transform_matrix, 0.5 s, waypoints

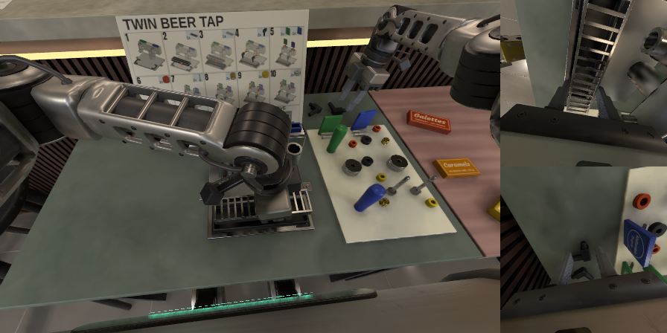R 596 -357 36, -2 18 -98, -100 -10 0, 42. L 273 -74 66, 8 -20 -98, 100 -1 8, 47. Base. Head -6 55. Camera 112 -8 428, 57 -6 -82, -10 -99 0
right matrix: 0.094 -0.995 -0.015 0.596 -0.980 -0.096 0.176 -0.357 -0.176 -0.002 -0.984 0.036; gripper: 0.042
left matrix: 0.027 0.996 0.081 0.273 0.979 -0.010 -0.204 -0.074 -0.203 0.085 -0.976 0.066; gripper: 0.047
base: 0.000 0.000 0.000
head: -0.105 0.961

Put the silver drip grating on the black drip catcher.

right matrix: 0.094 -0.995 -0.017 0.596 -0.980 -0.095 0.175 -0.357 -0.176 0.000 -0.984 0.036
left matrix: 0.038 0.995 0.089 0.272 0.980 -0.019 -0.197 -0.073 -0.195 0.094 -0.976 0.053; gripper: 0.043
head: -0.108 0.960
